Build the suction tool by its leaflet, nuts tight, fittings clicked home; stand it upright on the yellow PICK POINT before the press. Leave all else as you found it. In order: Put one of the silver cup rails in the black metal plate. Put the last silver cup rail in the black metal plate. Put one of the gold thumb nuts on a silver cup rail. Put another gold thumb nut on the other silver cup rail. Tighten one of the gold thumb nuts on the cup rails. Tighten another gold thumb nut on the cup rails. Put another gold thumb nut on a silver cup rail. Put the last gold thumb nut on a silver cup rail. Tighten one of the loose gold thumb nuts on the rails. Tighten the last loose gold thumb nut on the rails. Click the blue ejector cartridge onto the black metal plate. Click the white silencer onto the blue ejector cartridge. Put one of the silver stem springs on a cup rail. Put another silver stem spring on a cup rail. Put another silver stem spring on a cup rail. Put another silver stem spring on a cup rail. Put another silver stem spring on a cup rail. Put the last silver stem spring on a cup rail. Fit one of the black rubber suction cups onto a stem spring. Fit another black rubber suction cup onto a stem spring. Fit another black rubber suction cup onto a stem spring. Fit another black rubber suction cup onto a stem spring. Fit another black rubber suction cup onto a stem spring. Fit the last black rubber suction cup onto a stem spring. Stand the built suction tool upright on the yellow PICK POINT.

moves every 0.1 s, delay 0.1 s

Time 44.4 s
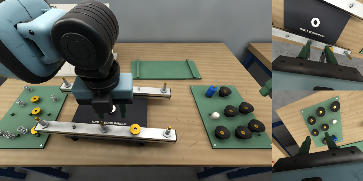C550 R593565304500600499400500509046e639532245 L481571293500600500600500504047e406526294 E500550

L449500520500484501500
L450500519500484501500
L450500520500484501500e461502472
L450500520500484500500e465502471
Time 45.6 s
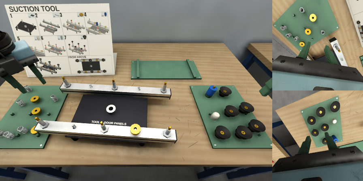C550 R593564304500600499400500509046e639532245 L415571319500600500572500569047e365532262 E500550

L456510518500484501500e494501490
L465520514500483500500
L480533508501484500500
L493542502501485500500
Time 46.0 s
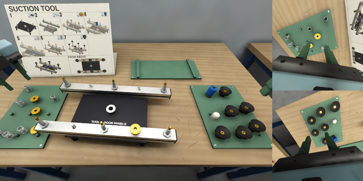C550 R593564304500600499400500509046e639532245 L398577326500600500553500585047e363533258 E500550

L500536500500489501500
L501525500500493501500
L501513500
hold
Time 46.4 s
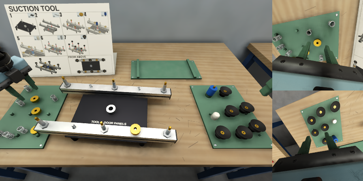C550 R593564304500600499400500509046e639532245 L397591326499600500540500592047e362538257 E500550

hold
hold
L501510500500499499500
L501520500
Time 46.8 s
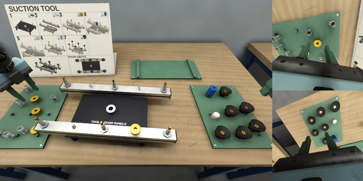C550 R593564304500600499400500509046e639532245 L397591326500600500540500592047e362538257 E500550

L500523499500500500500
L500519499
L501511500
hold
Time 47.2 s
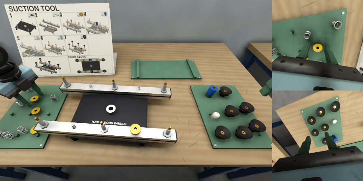C550 R593564304500600499400500509046e639532245 L398600326500600500539500592047e362541257 E500550

hold
L500500500500500500460
L500500500500500500460
L500500500500500500460
